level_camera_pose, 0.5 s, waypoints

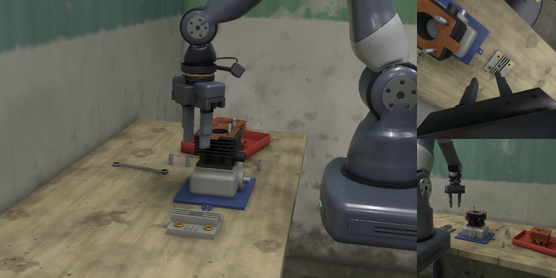R -15 311 1085, -1 100 1, 65 1 -76, 40. Base. Camera 1238, 1 27 96, 100 -3 0
R496578521499600501565501424040 B500500500

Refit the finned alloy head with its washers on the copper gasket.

R492588510499600500512500401040
